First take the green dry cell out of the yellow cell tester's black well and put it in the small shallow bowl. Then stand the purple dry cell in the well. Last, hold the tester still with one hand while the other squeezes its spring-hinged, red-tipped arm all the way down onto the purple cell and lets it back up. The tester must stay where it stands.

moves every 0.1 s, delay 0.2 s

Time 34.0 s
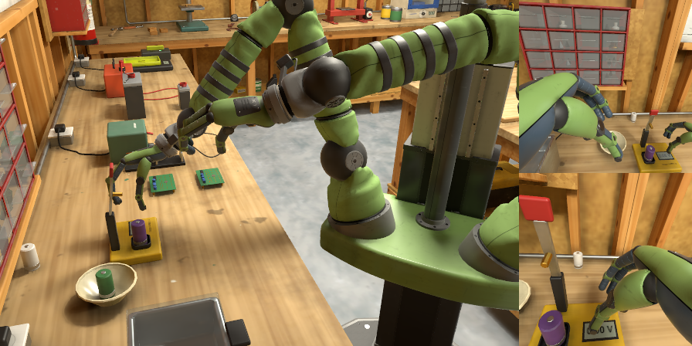C526 R421641501480587455402482507048t515509646i523573644m506572643e521532541 L474581447452578539585531542048t515491646i523428644m506427643e615535448

R496514508496487495500 L449517538480503504500
R496515507496487494500 L448519540480504505500
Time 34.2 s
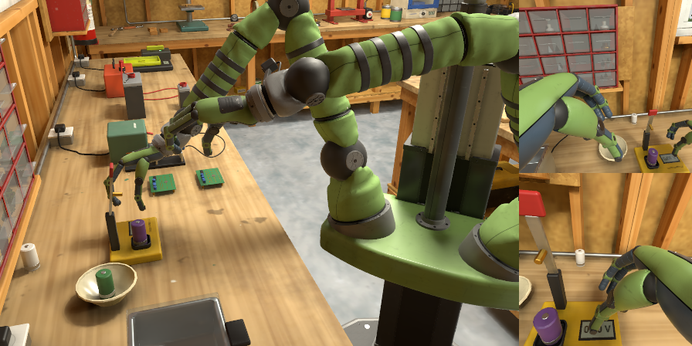C526 R420643502485587453401484502048t515509646i523573644m506572643e518533540 L467584451452581533586536538048t515491646i523428644m506427643e608538453

R497516506496487495500 L448519540480505507500
R498516504496487495500 L448520539480505508500
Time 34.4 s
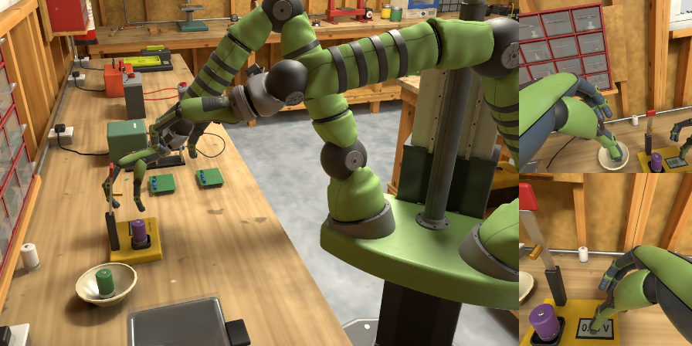C526 R419645503490586450401486495048t515509646i523573644m506572643e514535539 L458587457451583525585541532049t515491646i523428644m506427643e601542460

R499516503497489495500 L447520537481506508500
R500515502498491496500 L445519536482506508500
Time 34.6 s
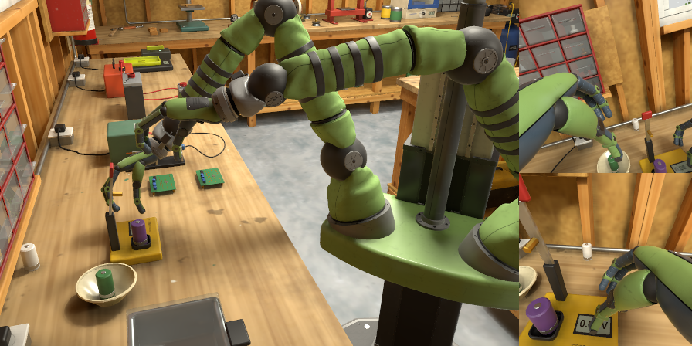C526 R419648504497585448401489489048t515509646i523573644m506572643e510537538 L450590463449584518585547525049t515491646i523428644m506427643e594548465

R501515501 L445520533483507508500
R502514500499497499500 L445522529484507508500
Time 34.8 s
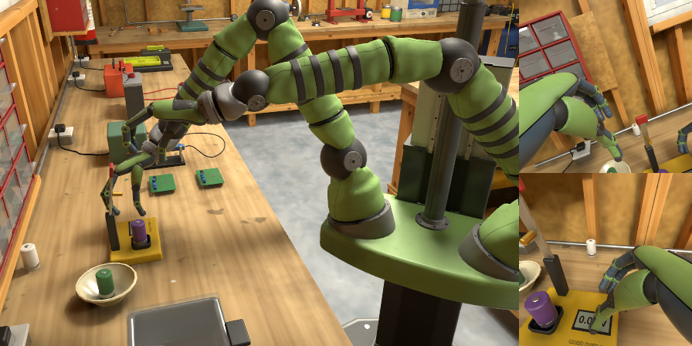C526 R418651504502584446402491483048t515509646i523573644m506572643e506539537 L441593468446583511583552517049t515491646i523428644m506427643e586555469

R501512500 L453527523487506507500
R501510500 L467533515
